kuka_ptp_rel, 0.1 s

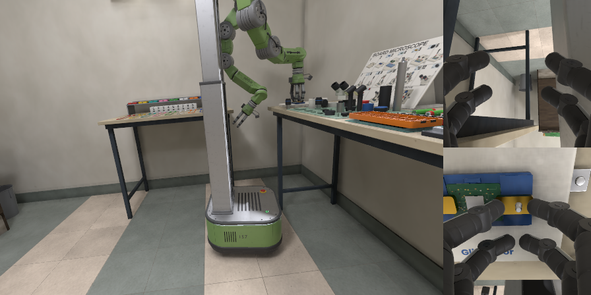R joints -49 8 26 59 143 113 -87, 375 150 866, 0 1 -100, 17 -99 -1, 19, tips 18 -18 146, 18 17 147, -18 9 144, -18 -10 144. L joints -9 -46 27 70 144 115 -126, -11 204 733, -67 7 -74, -10 -99 0, 49, tips 18 33 147, 18 -33 146, -18 -33 146, -18 33 146. Torso joints 839. Base. Camera 42 -1208 943, -12 96 -26, 99 10 -8

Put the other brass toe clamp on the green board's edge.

R: GRIP(4.1)
R: SET_thumb({thumb_x 0.0, thumb_y -3.0, thumb_z 1.0})
R: SET_index({index_x 0.0, index_y 5.0, index_z 1.0})
R: SET_middle({middle_x 0.0, middle_y 5.0, middle_z 1.0})
R: SET_ring({ring_x 0.0, ring_y -5.9, ring_z 2.0})
L: GRIP(49.8)
